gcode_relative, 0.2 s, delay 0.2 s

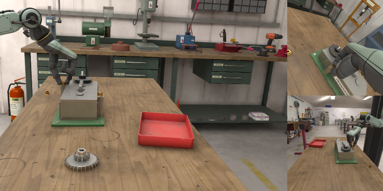R 406 -295 104, 0 0 -100, 68 -74 0, 2, tips 19 41 148, 21 71 150, 9 53 77, -13 50 69. Base. Camera -639 -775 364, 95 15 -26, 17 -98 6

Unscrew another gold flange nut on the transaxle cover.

G91 G1 X-0.1 Y-0.1 Z0.6 A-0.1 B0.1 C11.8 S0.0
